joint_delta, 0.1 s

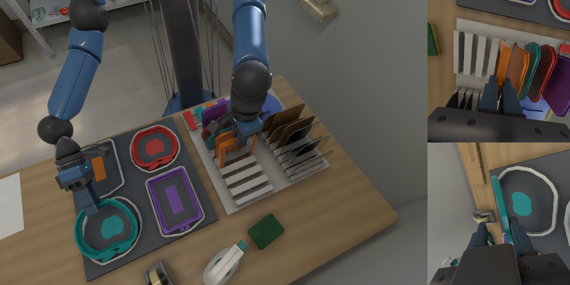R joints 28 22 54 46 -40 27, 664 -414 118, 78 11 -62, -61 -9 -78, 42. L joints -20 37 57 0 -94 118, 613 18 189, 0 0 -100, -99 -14 0, 11. Torso joints 830. Base. Camera 901 -142 741, -47 14 -87, 29 96 0

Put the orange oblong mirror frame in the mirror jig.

R500502495492498505500 L500499511500490500489 B500500500
